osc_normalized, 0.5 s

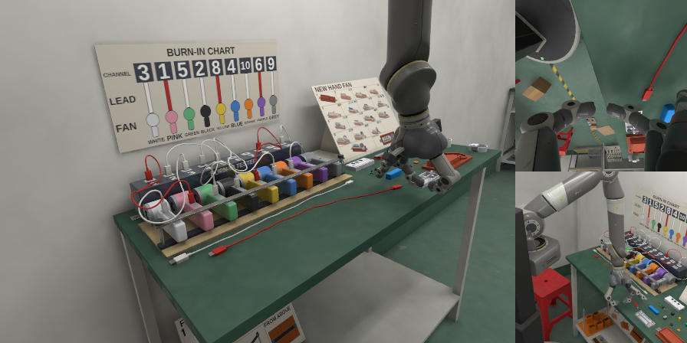R 279 -355 39, -23 -26 -94, 75 -67 0, 16, tips 0 -21 158, 30 124 158, 0 19 160, -30 124 157. Base. Camera 325 423 341, 45 -83 -33, -89 -45 -7

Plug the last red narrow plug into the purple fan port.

[0.413, -0.252, -0.002, -0.091, -0.110, 0.227, 0.79, 0.000, 0.000, 0.000, 0.000, 0.006, -0.006, 0.000, 0.000, 0.000, 0.000, 0.000, 0.000, 0.000, 0.000, 0.000]
